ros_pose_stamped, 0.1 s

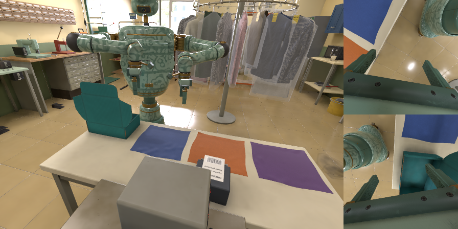R 404 -73 1040, 0 -1 -100, 100 -9 0, 110. L 418 188 983, 0 -1 -100, -100 8 0, 110. Base. Camera 1291 -20 1328, -88 15 -45, 15 99 2
right_pose: {position: {x: 0.4044, y: -0.0726, z: 1.0397}, orientation: {x: 0.740, y: 0.673, z: -0.003, w: 0.002}}
right_gripper: {position: 0.1100}
left_pose: {position: {x: 0.4183, y: 0.1881, z: 0.9830}, orientation: {x: 0.678, y: -0.735, z: 0.003, w: 0.002}}
left_gripper: {position: 0.1100}
base: {forward: 0.0000, left: 0.0000, turn_left: 0.000}

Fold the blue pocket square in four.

right_pose: {position: {x: 0.4042, y: -0.0736, z: 1.0399}, orientation: {x: 0.739, y: 0.673, z: -0.003, w: 0.002}}
left_pose: {position: {x: 0.4182, y: 0.1876, z: 0.9830}, orientation: {x: 0.678, y: -0.735, z: 0.003, w: 0.002}}
base: {forward: 0.0043, left: 0.0109, turn_left: -0.017}
